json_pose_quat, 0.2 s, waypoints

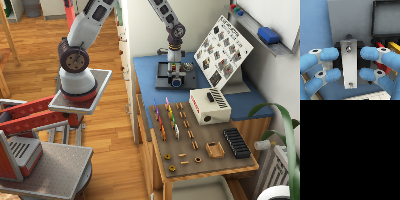R 708 247 83, 0 1 -100, -8 100 1, 30, tips 18 -23 130, 18 23 131, -18 22 131, -18 -23 130. Base. Camera 821 -1081 924, -14 78 -61, 99 17 -1
{"arm": {"position": [0.708, 0.247, 0.083], "rotation": [0.001, -0.040, 0.999, 0.006], "gripper": 0.030, "thumb": [0.018, -0.023, 0.130], "index": [0.018, 0.023, 0.131], "middle": [-0.018, 0.022, 0.131], "ring": [-0.018, -0.023, 0.130]}, "base": [0.000, 0.000, 0.000]}

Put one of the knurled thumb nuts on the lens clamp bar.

{"arm": {"position": [0.711, 0.227, 0.103], "rotation": [0.000, -0.047, 0.999, 0.006], "thumb": [0.018, -0.022, 0.129], "middle": [-0.018, 0.021, 0.130], "ring": [-0.018, -0.023, 0.131]}}
